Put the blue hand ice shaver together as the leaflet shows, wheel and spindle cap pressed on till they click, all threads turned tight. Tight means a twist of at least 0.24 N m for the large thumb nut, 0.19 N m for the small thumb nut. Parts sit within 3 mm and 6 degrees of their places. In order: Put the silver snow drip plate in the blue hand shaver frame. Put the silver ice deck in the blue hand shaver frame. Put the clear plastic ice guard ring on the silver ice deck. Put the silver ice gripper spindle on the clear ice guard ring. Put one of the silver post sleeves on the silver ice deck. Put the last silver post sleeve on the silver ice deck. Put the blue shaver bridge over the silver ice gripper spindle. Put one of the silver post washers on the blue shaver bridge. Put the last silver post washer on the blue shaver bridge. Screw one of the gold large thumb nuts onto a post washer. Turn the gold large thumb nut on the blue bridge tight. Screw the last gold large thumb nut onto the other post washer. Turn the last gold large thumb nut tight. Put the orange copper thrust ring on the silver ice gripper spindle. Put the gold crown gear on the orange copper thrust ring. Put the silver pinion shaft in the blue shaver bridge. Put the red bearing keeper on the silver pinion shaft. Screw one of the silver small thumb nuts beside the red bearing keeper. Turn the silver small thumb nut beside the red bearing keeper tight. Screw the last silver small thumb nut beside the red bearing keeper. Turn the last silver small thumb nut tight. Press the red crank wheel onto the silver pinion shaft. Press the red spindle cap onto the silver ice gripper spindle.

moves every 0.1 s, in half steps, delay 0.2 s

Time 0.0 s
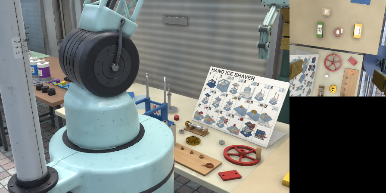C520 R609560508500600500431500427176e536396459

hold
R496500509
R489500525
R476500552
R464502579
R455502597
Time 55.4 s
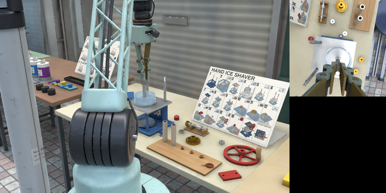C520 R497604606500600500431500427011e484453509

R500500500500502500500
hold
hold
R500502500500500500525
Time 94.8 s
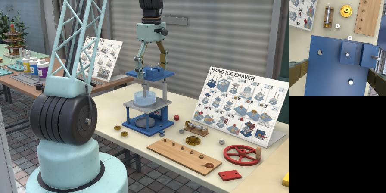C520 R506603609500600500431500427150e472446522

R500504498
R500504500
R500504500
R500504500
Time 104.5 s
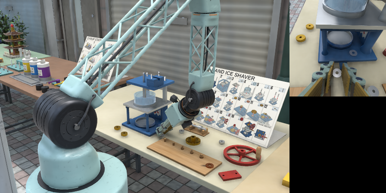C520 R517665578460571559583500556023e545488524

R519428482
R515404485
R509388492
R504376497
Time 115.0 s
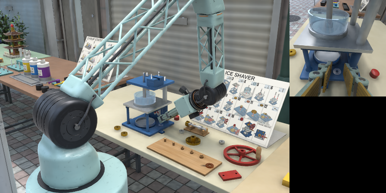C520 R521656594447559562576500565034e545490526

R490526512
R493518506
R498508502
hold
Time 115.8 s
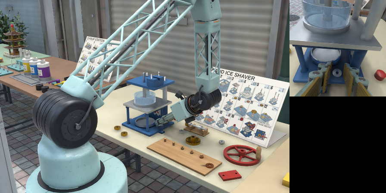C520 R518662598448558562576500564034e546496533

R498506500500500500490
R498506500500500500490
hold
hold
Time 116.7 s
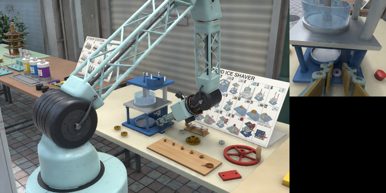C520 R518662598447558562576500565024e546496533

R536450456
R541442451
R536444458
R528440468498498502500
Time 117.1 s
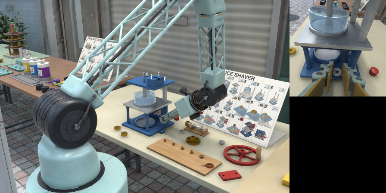C520 R523654591449559562577499564023e546490525

R520432477
R510418488500496502500
R505406493500492500500
R502394498500488502500
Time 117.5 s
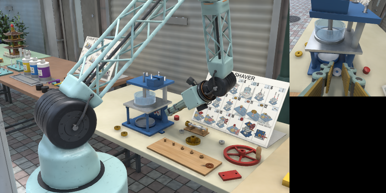C520 R529640585448559562577500564023e544479514

R500384500500484502500
R498382500500480502500
R498386502503480504500
R499402506503484505500
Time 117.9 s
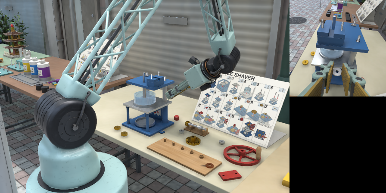C520 R529614584443561556570500572023e527461504

R496420509503486505500
R492436518503488504500
R490446531503488504500
R487456546501490504500
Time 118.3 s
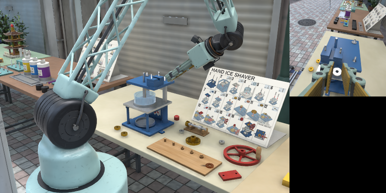C520 R529598585438560551563500578023e521455501

R484468559501488504500
R479474576503488504500
R477482585503488504500
R477492576504492501500
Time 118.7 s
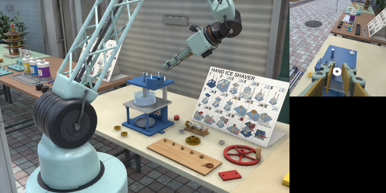C520 R525588598433560544555501584023e516456507

R483506563504496501500
R488524541504498501500
R495540526
R496538511
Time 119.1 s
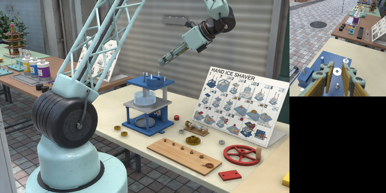C520 R522588610430560540550501587023e516459515

R499528504
R500512500
R500504500
hold
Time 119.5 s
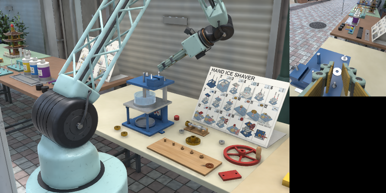C520 R521595612430558541550500587023e519464520

hold
R498500500491500488500
R496500503484500475500
R495498503487500476500
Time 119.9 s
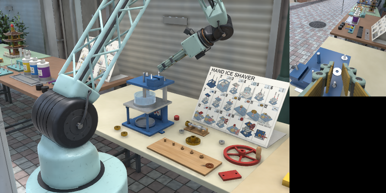C520 R521595612430559540550500587023e518463520

hold
hold
hold
R511510492
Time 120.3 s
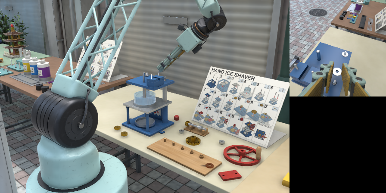C520 R521595613438570536550500587023e511458519

R519520486
R519524486
R511522492
R502514498
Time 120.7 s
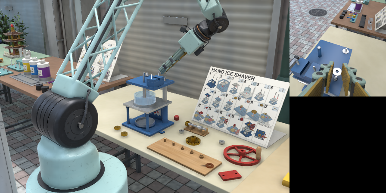C520 R523598611438570536550500586023e513459518

hold
R500500500
hold
hold
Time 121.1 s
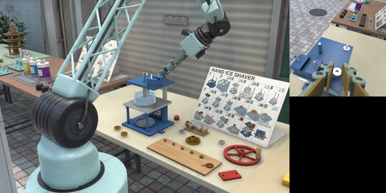C520 R524600610438570536550500587023e515461519

R500502500
R500504500
R500506500
R500508500
R500508500
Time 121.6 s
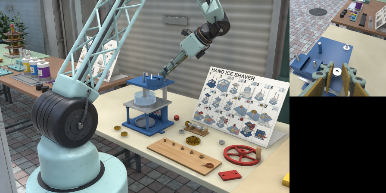C520 R524600610438570536550500587023e515461519

R500508502
R500508502
R498510502
R498510500
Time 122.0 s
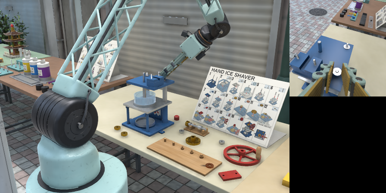C520 R524602610438570536550500587023e516462520

R498508500
R500508502
R500508502
R500510502
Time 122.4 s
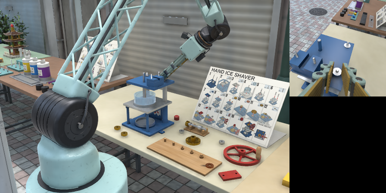C520 R524604610438570536550500587023e516462521

R498510500
hold
hold
R498502502500498500515
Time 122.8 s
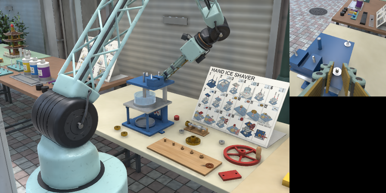C520 R524606610438570536550500587023e517463521

hold
R498502502500500500500
hold
R500504500
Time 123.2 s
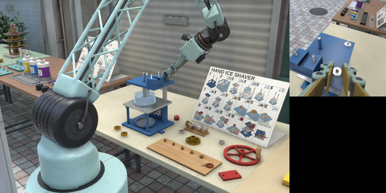C520 R524606610438570536549500587026e517463521

hold
hold
hold
R500488500
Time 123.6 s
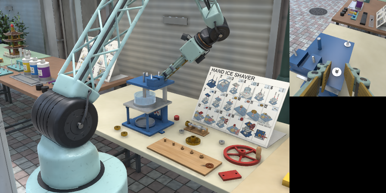C520 R524606610438570536550500587038e517463521

R500468500
R500438498
R498422498500500500512
R489426498
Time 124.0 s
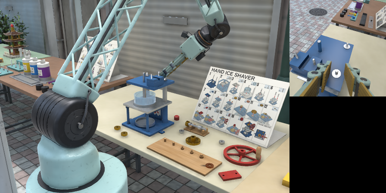C520 R524601610438570536550500587039e516462520

R479442498498498500500
R466462495498494498500
R453478491497490496500
R430496488496482493500
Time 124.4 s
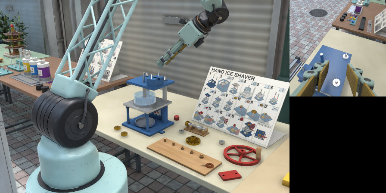C520 R521587610439571535550500587051e509455514

R411508484493470487500
R398518483492460479500
R396522481490452473500
R395528479491448469500
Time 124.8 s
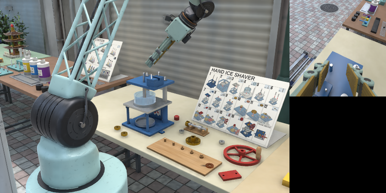C520 R505587607440576523535499594051e499450514

R402538482493450469500
R405544483498450470500
R408550482500450471500
R417552485502454473500
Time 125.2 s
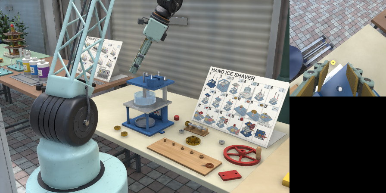C520 R484594603454589500499500600051e481447519

R430548488505460476500
R445546491508466480500
R460552492508468482500
R472564494508466482500
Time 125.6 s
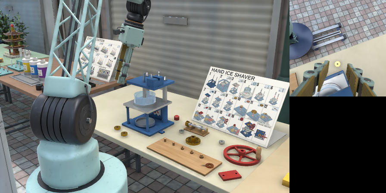C520 R467605600473596490467500594051e466445523

R483578497510464481500
R492592500514462481500
R498608498516460480500
R500614500515466483500
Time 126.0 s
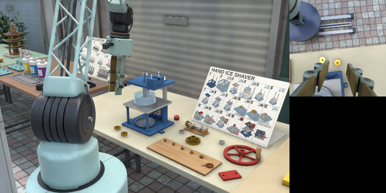C520 R462620599489599492444500583051e458447528

R500614500512480489500
R502598500507492494500
R502580498
R502558500
